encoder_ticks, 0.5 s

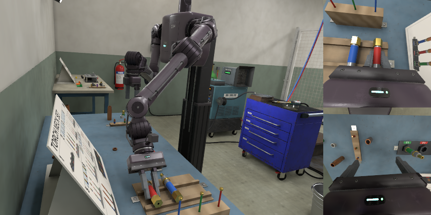R joints 9 -6 -45 104 6 -115 40, 371 60 183, 0 0 -100, 0 100 0, 110. L joints 66 38 -123 41 -50 -25 12, 513 600 23, 7 70 -71, 99 -10 0, 20. Torso joints 829. Base. Camera 785 1077 434, -49 -83 -25, -87 49 8
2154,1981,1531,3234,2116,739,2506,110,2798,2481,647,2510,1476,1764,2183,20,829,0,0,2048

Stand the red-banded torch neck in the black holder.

2153,1983,1530,3237,2116,739,2507,110,2922,2623,673,2727,1416,1784,2168,0,829,0,0,2048
